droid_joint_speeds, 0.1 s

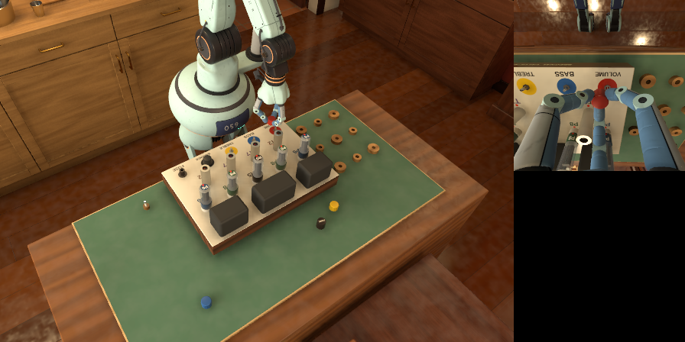R joints -3 -7 138 -2 40 -56, 271 9 126, 0 -2 -100, 50 87 -1, 19, tips 0 -17 145, 16 9 145, -15 9 145. Torso joints 269. Base. Camera 1014 -583 999, -52 38 -77, 57 82 3

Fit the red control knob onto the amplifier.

[-0.09, 0.10, 0.06, -0.02, -0.16, 0.11, 0.97, 0.000, 0.000, 0.000, 0.000, 0.000, 0.000, 0.000, 0.000, 0.000, 0.000, 0.000, 0.000, 0.00]
